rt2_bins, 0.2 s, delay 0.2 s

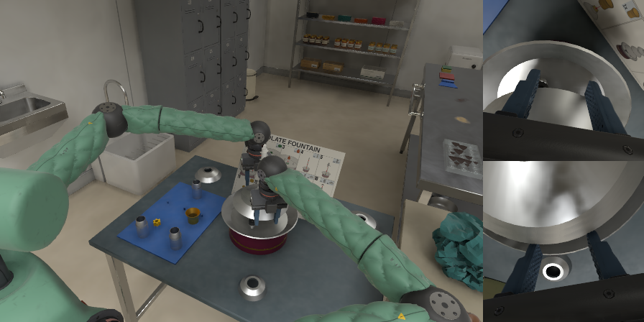R 681 -225 165, 5 4 -100, 57 -82 0, 54. L 854 -106 163, -6 -4 -100, 57 -82 0, 54. Base. Camera -51 -490 885, 76 37 -54, 46 -89 3

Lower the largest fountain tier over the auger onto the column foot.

0 128 128 124 128 128 128 131 128 128 125 128 128 128 130 128 128 128
